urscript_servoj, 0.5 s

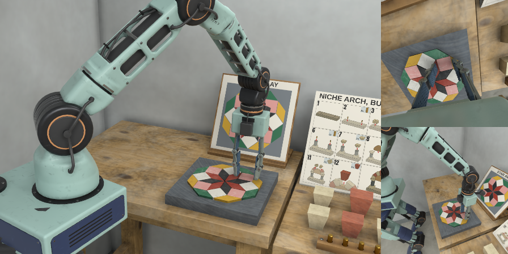R joints 33 44 19 94 -19 46 -17, 534 -183 59, 0 0 -100, 20 -98 0, 47. Torso joints 328. Base. Camera -520 -667 652, 78 51 -37, 55 -83 2
servoj([0.5830, 0.7651, 0.3318, 1.6333, -0.3254, 0.7976, -0.3045])
rq_move(167)
set_torso([0.328])
set_base([0.000, 0.000, 0.0000])

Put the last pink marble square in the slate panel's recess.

servoj([0.6070, 0.6536, 0.3763, 1.6284, -0.2905, 0.9138, -0.3198])
rq_move(106)
